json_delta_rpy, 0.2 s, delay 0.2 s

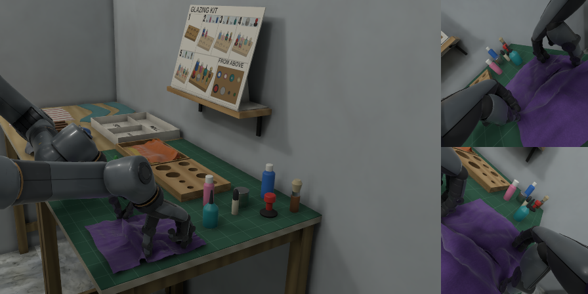R 423 -385 20, -6 0 -100, 99 9 -6, 70, tips 17 3 124, 28 90 124, 6 90 125, -13 41 66. L 387 -213 32, -2 2 -100, -99 14 2, 0, tips 16 -43 124, 24 -57 124, 6 -55 126, -14 -43 56. Base. Camera 49 -1109 531, 55 77 -32, 82 -57 5

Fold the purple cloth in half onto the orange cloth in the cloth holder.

{"right": {"position": {"x": 1.2, "y": -0.2, "z": -0.7}}, "left": {"position": {"x": 0.1, "y": -0.1, "z": 0.7}}}
